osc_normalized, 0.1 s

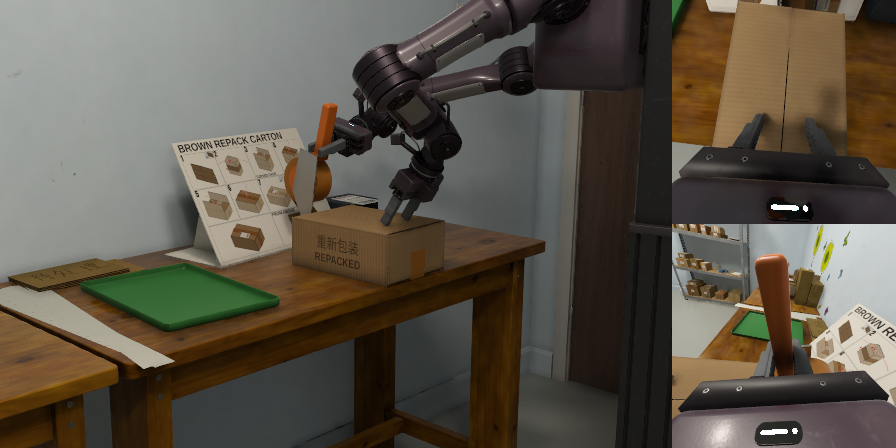R 652 40 251, 22 94 -24, 96 -16 25, 22. L 436 61 125, 53 -8 -84, -15 -99 0, 60. Base. Camera -504 1735 520, 54 -82 -21, -84 -55 0

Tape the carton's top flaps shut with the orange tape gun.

[-0.014, 0.004, 0.043, -0.003, -0.003, 0.004, 1.00, 0.000, 0.000, 0.000, 0.000, 0.000, 0.000, -0.09, 0.000, 0.000, 0.000]
